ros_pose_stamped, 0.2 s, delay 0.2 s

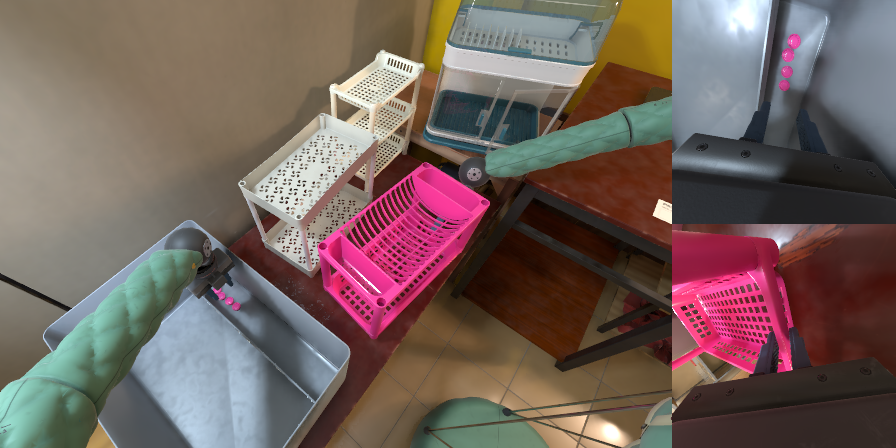R 693 -173 61, -11 55 -83, 17 -81 -56, 16. L 799 489 150, 0 0 -100, 36 -93 0, 38. Base. Camera 350 377 904, 51 -27 -82, -51 -86 -3
right_pose: {position: {x: 0.6926, y: -0.1732, z: 0.0614}, orientation: {x: -0.951, y: -0.099, z: 0.030, w: 0.292}}
right_gripper: {position: 0.0164}
left_pose: {position: {x: 0.7994, y: 0.4892, z: 0.1502}, orientation: {x: 0.983, y: 0.184, z: 0.002, w: 0.000}}
left_gripper: {position: 0.0377}
base: {forward: 0.0000, left: 0.0000, turn_left: 0.000}

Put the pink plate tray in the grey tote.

right_pose: {position: {x: 0.6927, y: -0.1732, z: 0.0611}, orientation: {x: -0.951, y: -0.098, z: 0.030, w: 0.292}}
right_gripper: {position: 0.0000}
left_pose: {position: {x: 0.7987, y: 0.4850, z: 0.2506}, orientation: {x: 0.983, y: 0.184, z: 0.000, w: 0.000}}
base: {forward: 0.0002, left: 0.0001, turn_left: 0.001}
